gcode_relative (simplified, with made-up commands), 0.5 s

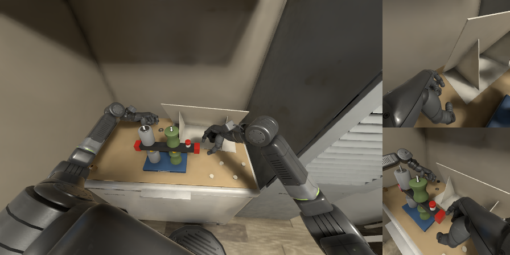R 389 106 1062, -32 39 -87, 77 64 0, 32, tips 16 15 124, 15 79 125, 6 43 74, -10 40 66, -22 39 59. L 469 438 964, 1 -52 -86, -100 -1 -1, 26, tips 16 -18 107, 16 -75 108, 6 -43 74, -10 -40 66, -21 -39 60. Base. Head 23 44. Camera 67 36 1481, 66 28 -70, 40 -92 0

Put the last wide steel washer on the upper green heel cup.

T1 G91 G1 X0.4 Y-0.1 Z-0.1 A0.0 B0.0 C0.0 S31.7
T2 G91 G1 X67.7 Y21.6 Z-74.3 A0.3 B0.7 C-0.4 S25.6
